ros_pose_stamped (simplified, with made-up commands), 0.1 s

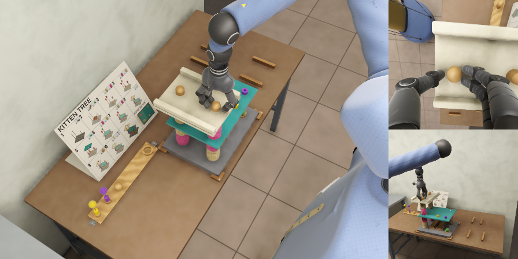R 629 -230 377, 0 0 -100, 98 17 0, 37, tips 0 -30 176, 15 30 178, -15 29 178. Base. Camera 112 474 1501, 37 -42 -83, -76 -65 -1
pose: {position: {x: 0.6287, y: -0.2302, z: 0.3766}, orientation: {x: -0.643, y: -0.766, z: 0.002, w: 0.001}}
gripper: {position: 0.0373}
thumb: {thumb_x: 0.0000, thumb_y: -0.0302, thumb_z: 0.1764}
index: {index_x: 0.0152, index_y: 0.0302, index_z: 0.1782}
middle: {middle_x: -0.0152, middle_y: 0.0289, middle_z: 0.1783}
base: {forward: 0.0000, left: 0.0000, turn_left: 0.000}

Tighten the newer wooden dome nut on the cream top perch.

pose: {position: {x: 0.6293, y: -0.2300, z: 0.3772}, orientation: {x: -0.477, y: -0.879, z: 0.002, w: 0.001}}
gripper: {position: 0.0374}
thumb: {thumb_x: 0.0000, thumb_y: -0.0306, thumb_z: 0.1765}
index: {index_x: 0.0152, index_y: 0.0299, index_z: 0.1783}
middle: {middle_x: -0.0152, middle_y: 0.0290, middle_z: 0.1784}
